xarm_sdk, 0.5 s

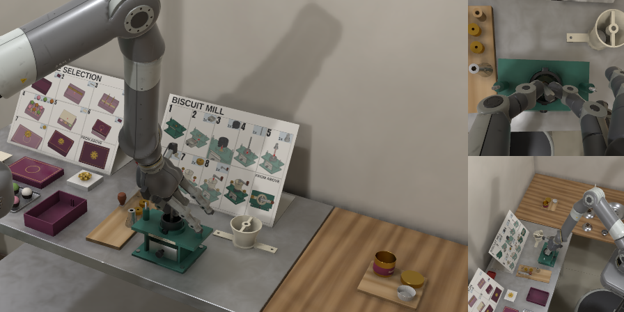R 635 -2 132, 41 5 -91, 23 -97 5, 4, tips 0 -14 175, 30 95 176, 0 13 178, -30 94 176. Base. Camera -401 -1051 1084, 68 56 -47, 66 -75 6
arm.set_servo_cartesian([634.6, -1.6, 132.5, 176.8, -24.3, 14.7])
arm.set_gripper_position(20)
arm.move_thumb(0.0, -14.2, 175.4)
arm.move_index(30.3, 94.8, 176.2)
arm.move_middle(0.0, 12.7, 177.8)
arm.move_ring(-30.3, 94.3, 176.3)
base.move(0.0, 0.0, 0.0)

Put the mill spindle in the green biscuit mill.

arm.set_servo_cartesian([634.8, -1.5, 133.2, 176.8, -24.3, 14.7])
arm.set_gripper_position(127)
arm.move_thumb(0.0, -24.8, 175.7)
arm.move_index(30.3, 107.3, 169.7)
arm.move_middle(0.0, 23.0, 178.1)
arm.move_ring(-30.3, 108.3, 169.3)
